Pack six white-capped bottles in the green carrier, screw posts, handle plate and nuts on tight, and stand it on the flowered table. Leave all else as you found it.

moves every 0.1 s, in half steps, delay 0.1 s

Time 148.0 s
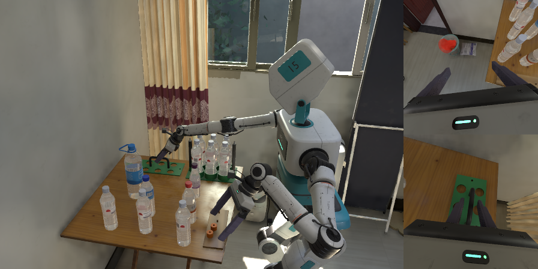C527 R430778712441579516517493598030e530699665 L511727512443582490482500598128e595703469

hold
hold
hold
hold
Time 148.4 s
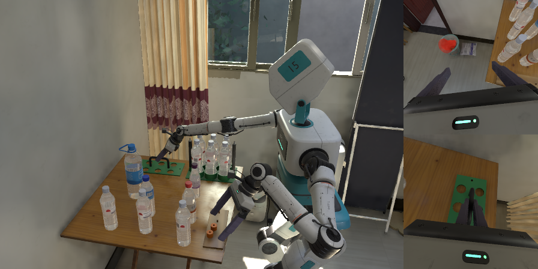C527 R430778712441579516517493598013e530699665 L511727512443582490482500598128e595703469

Re498492504
Re498484508
Re499482510
Re501478512
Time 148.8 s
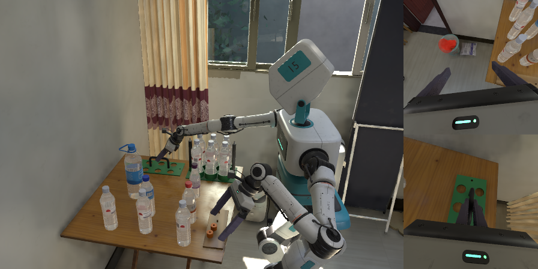C527 R430778712441579516517492598013e530697666 L511727512443582490482500598128e595703469

Re499482514
Re499486514
R500492500e501478510
R500470500e498466500
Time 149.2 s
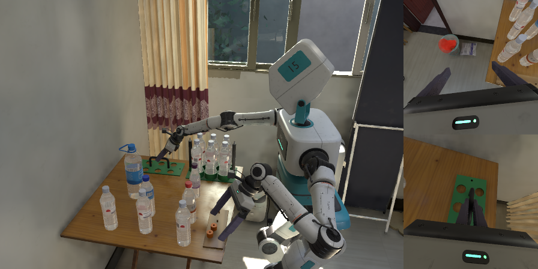C527 R430778712441579516517492598013e530693669 L511727512443582490482500598128e595703469

R498440500e499452490
R500416498e501436482
R500402500e503432482
R500398500
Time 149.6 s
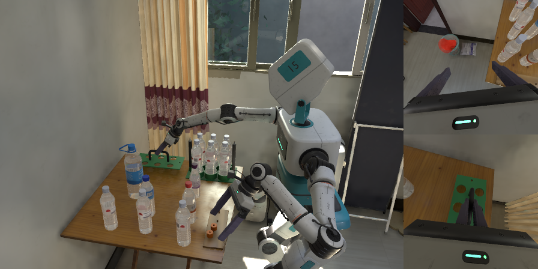C527 R430764712441579516517493598013e530683667 L511727512443582490482500598128e595703469

R500398498
R500396500
R502398498
R508400500
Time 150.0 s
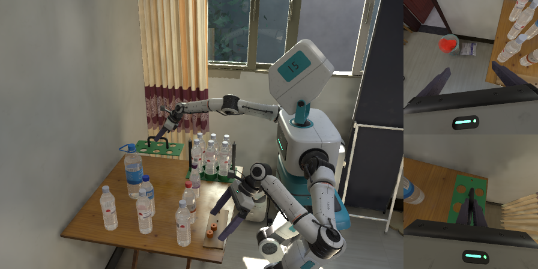C527 R430741712441579516517493598013e532670664 L511727512443582490482500598128e595703469

R520402497
R534406492
R550416491
R567432486
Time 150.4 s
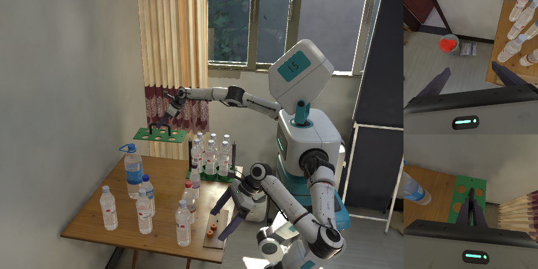C527 R436720711441579516517493598013e536657659 L511727512443582490482500598128e595703469

R581448484e552424453
R591466481e558426455
R597482481e560436459
R599494481e564440469
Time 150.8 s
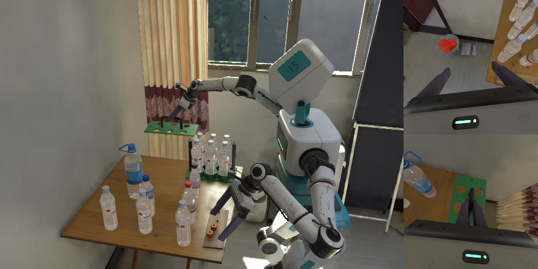C527 R457710707440578516517493598013e551637647 L511727512443582489482500598128e595703469

R601500481e569440480
R601502481e571444486
R599502481e571452484
R599502481e578452498
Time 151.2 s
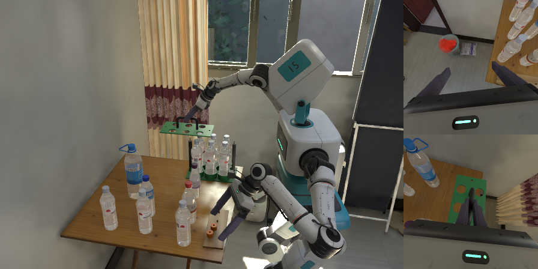C527 R476710704440578516517493598013e562627644 L511727512443582490482500598128e595703469

R599502481e582454502
R601502481e580464494
R593502481e573476486
R577502484500502500500
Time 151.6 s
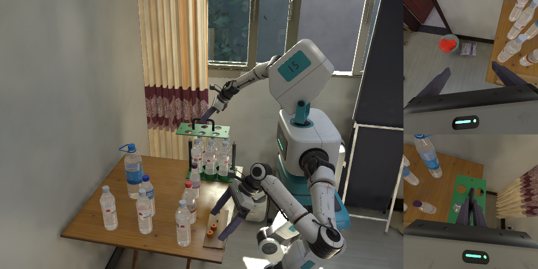C527 R500710699440578516517493598013e584616643 L511727512443582490482500598128e595703469

R556502489
R526502495
hold
hold
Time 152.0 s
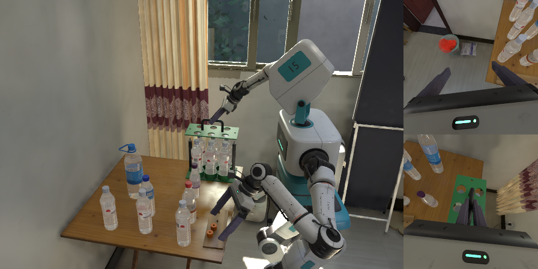C527 R508710698440579517518493598013e590615641 L511727512443582490482500598128e595703469

R500498500
R500498502
R498498504 B498500502
R494498504 L504500496 B495500505
